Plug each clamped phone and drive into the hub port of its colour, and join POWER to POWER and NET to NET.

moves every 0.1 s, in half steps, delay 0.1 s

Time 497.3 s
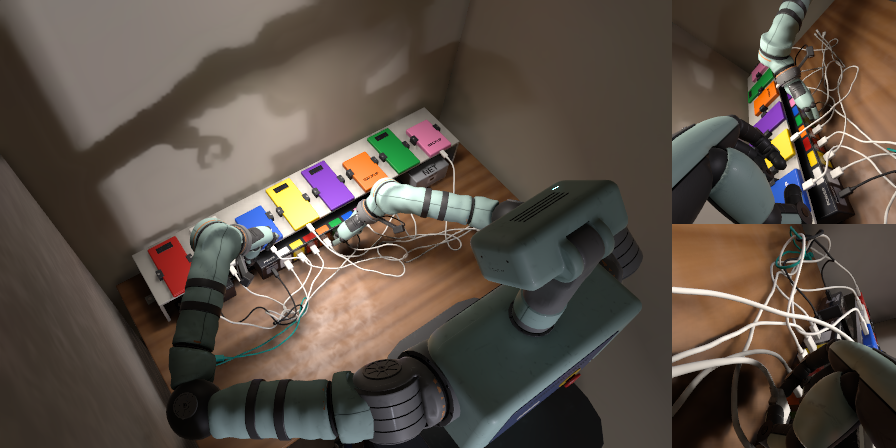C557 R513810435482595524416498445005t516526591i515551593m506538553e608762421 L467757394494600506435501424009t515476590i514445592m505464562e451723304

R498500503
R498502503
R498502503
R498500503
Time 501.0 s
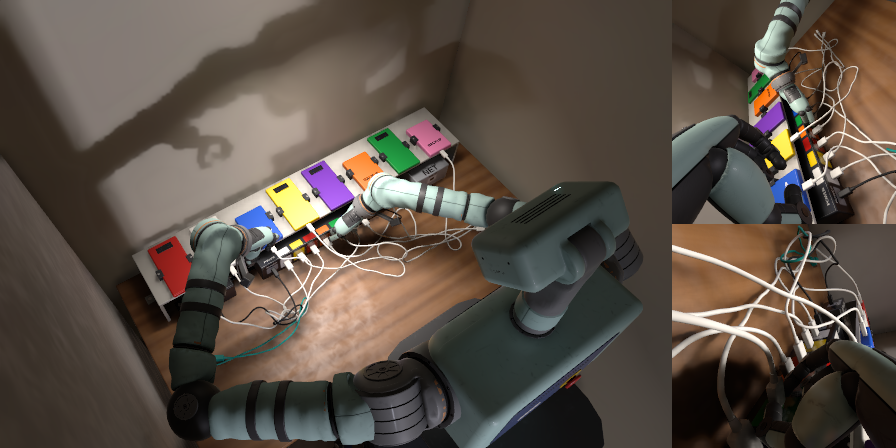C557 R510810440476593529422499438004t518527591i516551592m506537553e605760422 L467757394494600506435501424009t515476590i514445592m505464562e451723304

R500508507513496509500
R498508506510496507500
R499508509507498505500
hold
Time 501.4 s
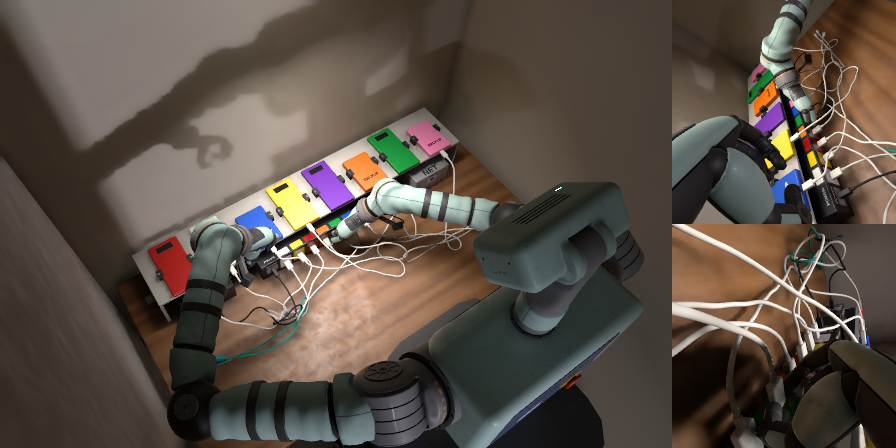C557 R510810440469588536424500435004t518527591i515551592m506537553e608763421 L467757394494600506435501424009t515476590i514445592m505464562e451723304

R498508511
hold
hold
R499506509t500516491i503485491
Rt501500500i500499500
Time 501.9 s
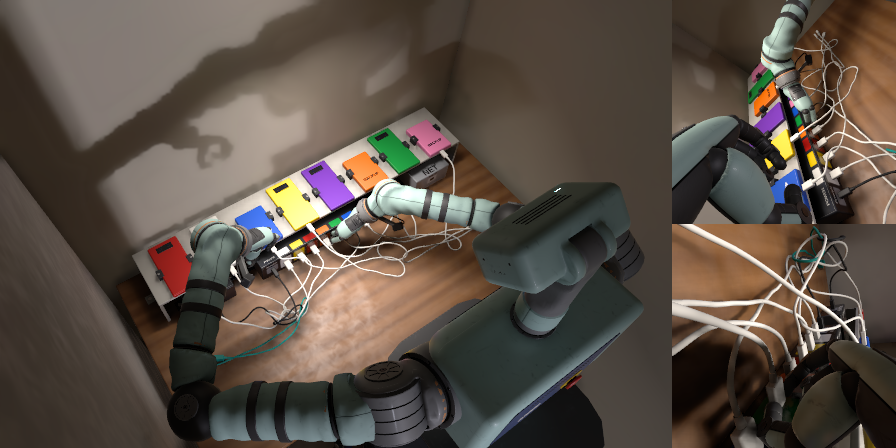C557 R510810440469588537424500435004t518527591i515551592m506537553e608763420 L467757393494600506435501424009t515476590i514445592m505464562e451723304

R500504507t500499500i500501500
R501502503t500498500
R508500491497506498500t499497500i500502500
R515498479493512495500t499496500i500502500
